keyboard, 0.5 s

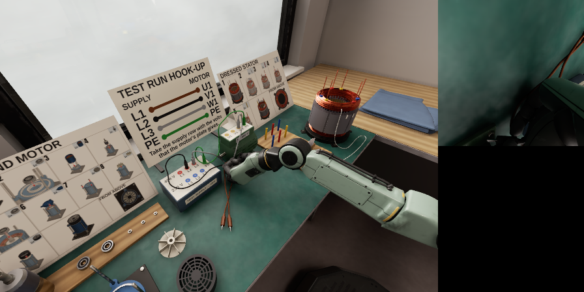R 19 528 522, -39 33 86, -65 56 -51, 0, tips 25 44 127, 24 75 130, 8 52 90, -14 49 80. Camera 1362, -4 65 76, 100 7 0

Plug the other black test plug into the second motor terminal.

> d1 r6 s4 i2 q1 l2 thumb 0 4 0
